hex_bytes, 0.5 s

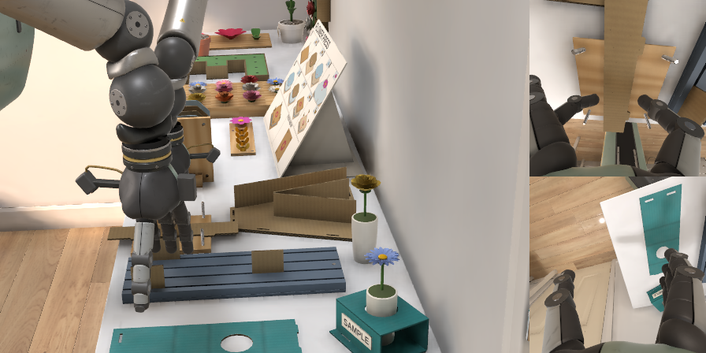R -155 546 1003, 0 100 0, 15 0 99, 126, tips 0 -75 145, 23 74 147, 0 74 147, -23 74 147. L -199 720 1543, -1 100 1, 6 1 -100, 53, tips 0 38 136, 23 -102 129, 0 -33 132, -23 -103 129. Camera 771, -1 39 92, 100 3 0

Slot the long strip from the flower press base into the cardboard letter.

8008008008008008000008008008008008008008008008008008008007FF803839800800800A3C8007E37F08008158158008237FB80080C80C
